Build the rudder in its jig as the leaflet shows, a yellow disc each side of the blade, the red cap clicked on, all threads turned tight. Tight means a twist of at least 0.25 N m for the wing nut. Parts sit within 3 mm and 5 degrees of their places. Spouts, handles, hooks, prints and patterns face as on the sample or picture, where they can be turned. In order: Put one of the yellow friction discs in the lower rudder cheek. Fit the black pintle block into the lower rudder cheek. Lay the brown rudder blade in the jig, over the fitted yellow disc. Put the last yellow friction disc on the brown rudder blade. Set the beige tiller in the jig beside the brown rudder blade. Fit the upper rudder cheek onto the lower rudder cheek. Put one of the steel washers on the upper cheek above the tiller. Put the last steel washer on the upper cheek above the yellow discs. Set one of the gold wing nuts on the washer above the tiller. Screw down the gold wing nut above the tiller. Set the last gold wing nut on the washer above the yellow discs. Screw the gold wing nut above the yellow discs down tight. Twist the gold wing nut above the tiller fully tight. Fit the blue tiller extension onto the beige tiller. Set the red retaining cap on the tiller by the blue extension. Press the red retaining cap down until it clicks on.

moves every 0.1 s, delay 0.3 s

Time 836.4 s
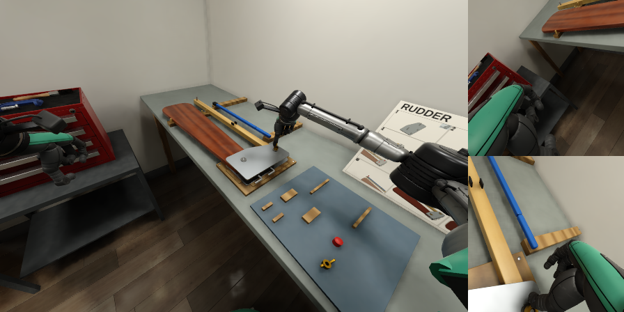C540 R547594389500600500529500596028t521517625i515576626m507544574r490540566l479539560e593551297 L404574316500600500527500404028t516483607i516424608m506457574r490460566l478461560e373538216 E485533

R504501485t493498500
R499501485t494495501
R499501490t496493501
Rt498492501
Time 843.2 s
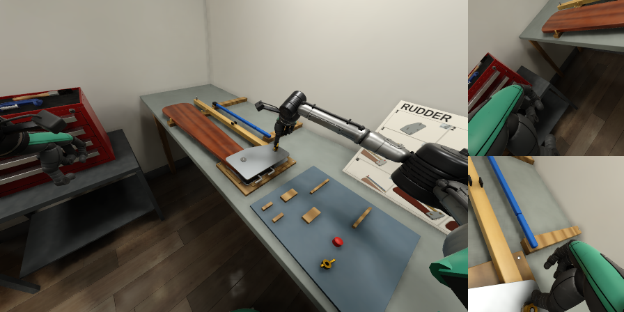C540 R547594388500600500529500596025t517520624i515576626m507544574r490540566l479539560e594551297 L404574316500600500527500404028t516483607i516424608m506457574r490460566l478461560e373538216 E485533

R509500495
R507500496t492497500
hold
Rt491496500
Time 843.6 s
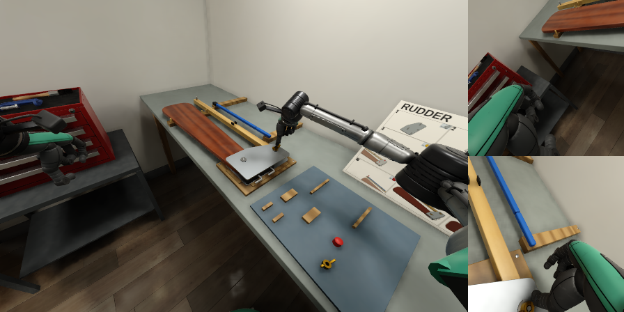C540 R548594387500600500529500596025t517519624i515576626m507544574r490540566l479539560e595551296 L404574316501600500527500404028t516483607i516424608m506457574r490460566l478461560e373538215 E485533

Rt491495500
Rt490495499
Rt490494499
hold
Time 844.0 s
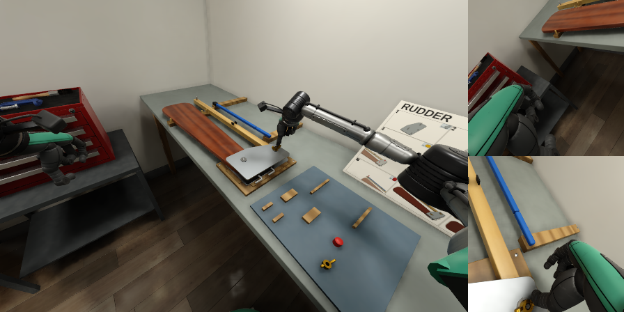C540 R549594387500600500529500596025t517520625i515576626m507544574r490540566l479539560e596551295 L404574316501600500527500404028t516483607i516424608m506457574r490460566l478461560e373538215 E485533

R505500498t489494499
Rt489494499
R506500496t488494499
R507500495t488494499
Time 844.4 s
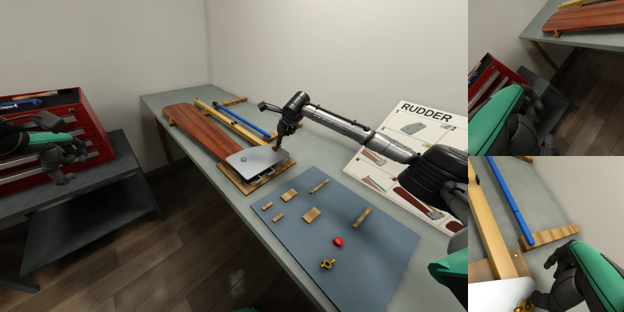C540 R549594387500600500529500596026t517519624i515576626m507544574r490540566l479539560e596551295 L404574316501600500527500404028t516483607i516424608m506457574r490460566l478461560e373538215 E485533

R507500494t488493499
R507500493
Rt487492500
Rt487491500
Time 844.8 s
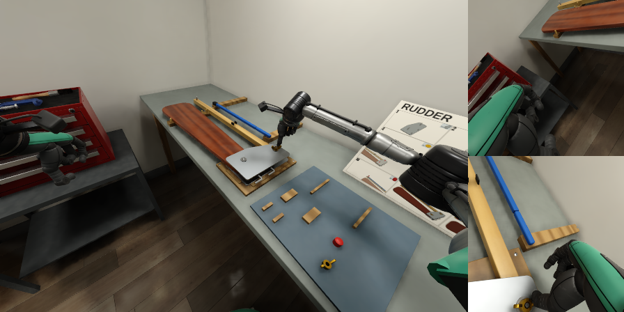C540 R549594386500600501529500596026t517519624i515576626m507544574r490540566l479539560e596551295 L404574316501600500527500404028t516483607i516424608m506457574r490460566l478461560e373538215 E485533

R506501496t486490499
Rt486489499
Rt485488499
R506501495t485487499
R507501494
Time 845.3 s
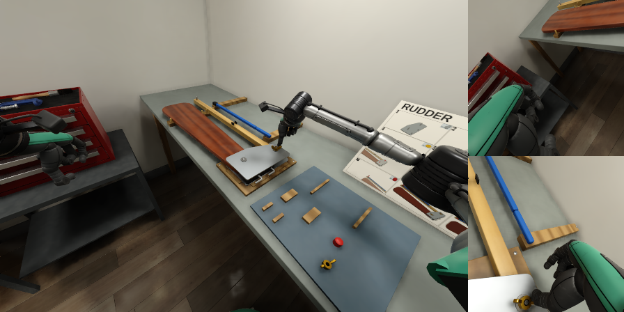C540 R550594386499600501529500596024t517521624i515576626m507544574r490540566l479539560e597551294 L404574316501600500527500404028t516483607i516424608m506457574r490460566l478461560e373538215 E485533

R507502493t485487498
R506502493t484486498
Rt484485498
R506502494t484483498
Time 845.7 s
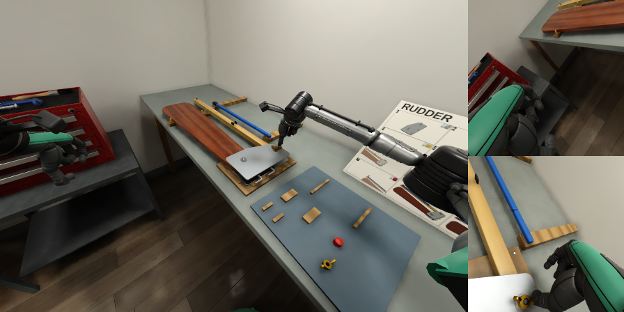C540 R550593385499600501529499596025t517520625i515576626m507544574r490540566l479539560e598551294 L404574315501600500527500404028t516483607i516424608m506457574r490460566l478461560e373538215 E485533

Rt483482498
Rt483481498
Rt483480498
Rt482480498
